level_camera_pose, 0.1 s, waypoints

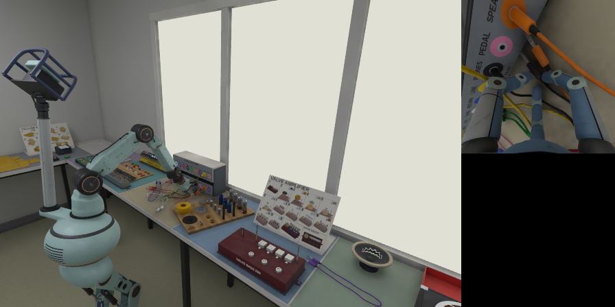R -264 840 1653, 37 79 49, -47 62 -63, 21, tips 0 -20 147, 16 7 145, -16 6 145. Base. Camera 857, 1 31 95, 100 -2 0
R434710663537579549453562437021t500500500i500500500m500500500 B500500500

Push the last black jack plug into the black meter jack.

R434711664537579549453561437019t500496500i493498502m507499502 B500501500
